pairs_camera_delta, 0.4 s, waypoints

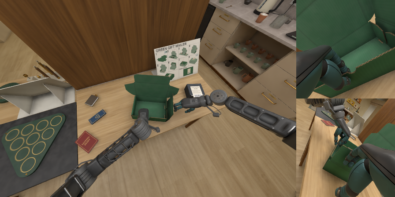R 217 79 651, -21 48 85, -97 -22 -12, 62, tips 15 9 124, 24 84 126, 6 87 125, -10 40 66. L -17 130 690, 0 40 92, 1 92 -40, 0, tips 14 -37 124, 24 -48 125, 5 -50 125, -10 -43 55. Base. Head 0 60. Camera 1505, 0 -50 -87

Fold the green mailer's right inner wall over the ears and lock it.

R: position x=-28 y=-11 z=+8 rotation rx=+1.7 ry=-9.5 rz=+5.4 grip=-29 thumb thumb_x=+0 thumb_y=+15 thumb_z=+0 index index_x=+0 index_y=-13 index_z=+0 middle middle_x=+0 middle_y=-16 middle_z=+0 ring ring_x=+0 ring_y=+0 ring_z=+1 | L: position x=-1 y=+8 z=+7 rotation rx=-0.6 ry=-0.3 rz=+0.1 grip=+1 thumb thumb_x=+6 thumb_y=-31 thumb_z=-14 index index_x=-5 index_y=+15 index_z=-7 middle middle_x=+0 middle_y=+14 middle_z=-8 ring ring_x=+0 ring_y=+0 ring_z=+0 | base forward=+0 left=+0 turn_left=+0.0 | head pan=-0.1 tilt=+0.0
